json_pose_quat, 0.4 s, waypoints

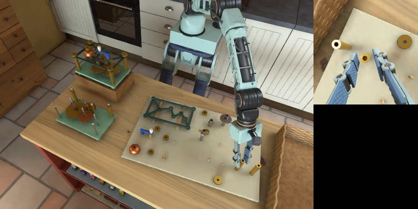R 637 443 911, 25 26 -93, 73 -69 0, 32. Base. Camera 1118 289 1703, -58 -26 -77, -43 90 1
{"arm": {"position": [0.637, 0.443, 0.911], "rotation": [0.073, -0.903, -0.388, -0.171], "gripper": 0.032}, "base": [0.000, 0.000, 0.000]}

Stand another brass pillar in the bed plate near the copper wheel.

{"arm": {"position": [0.638, 0.444, 0.911], "gripper": 0.000}}
